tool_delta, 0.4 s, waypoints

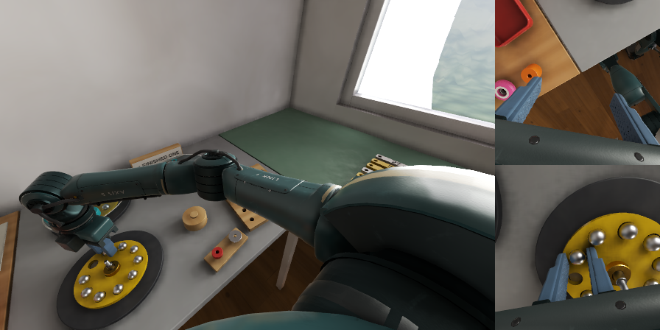R -359 456 240, -1 100 1, 98 1 -21, 24. L -358 304 -37, 1 100 0, 100 -1 -5, 88. Base. Head -41 38. Camera 489, 0 61 79, 100 0 0

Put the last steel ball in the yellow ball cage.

R507508453500499501506 L500500500 B500500500
